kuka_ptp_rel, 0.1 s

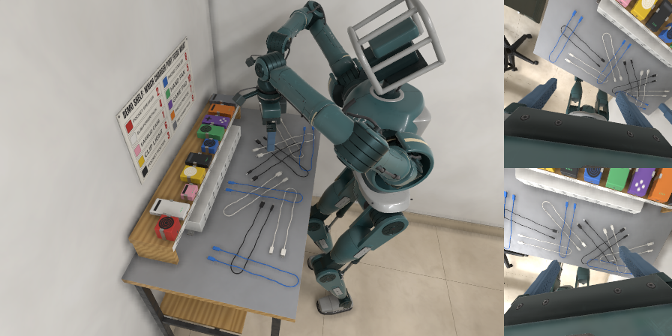R joints 145 52 -118 120 -60 85 -129, 367 -206 383, 13 2 -99, 16 -99 0, 110. L joints 137 28 -105 92 -49 97 -119, 404 103 463, 0 0 -100, 0 -100 0, 110. Torso joints 422. Base. Camera 502 833 1060, -5 -70 -71, -100 8 -1

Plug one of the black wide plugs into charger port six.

R: PTP_REL {A1 -2.52, A2 0.34, A3 -1.58, A4 2.54, A5 -5.07, A6 -4.32, A7 0.11}
R: GRIP(70.0)
L: PTP_REL {A1 0.08, A2 -0.04, A3 0.05, A4 -0.19, A5 0.07, A6 0.17, A7 -0.08}
SET_torso({t1 -1.3})
